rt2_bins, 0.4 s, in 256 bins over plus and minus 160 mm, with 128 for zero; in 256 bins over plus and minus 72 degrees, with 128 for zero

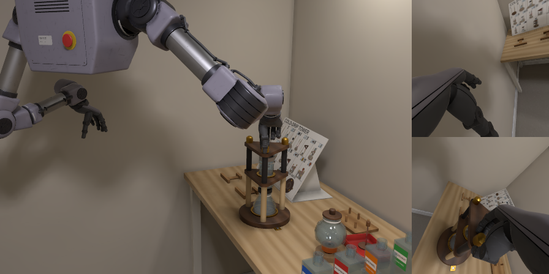R 401 -414 301, -1 -1 -100, 94 35 -1, 29, tips 14 25 124, 22 69 125, 5 69 125, -11 40 64, -27 39 58. L 333 306 291, 0 -1 -100, -100 1 0, 96, tips 15 12 123, 26 -105 124, 5 -106 125, -16 -106 122, -40 -102 103. Base. Camera -827 -835 706, 85 45 -27, 47 -88 -1

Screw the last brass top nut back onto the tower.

0 127 126 128 128 128 203 184 129 130 128 128 127 128 128 126 128 128 128 129 128 127 129 128 128 128 128 128 128 0 128 128 128 128 128 128 128 128 128 128 128 128 128 128 128 128 128 128
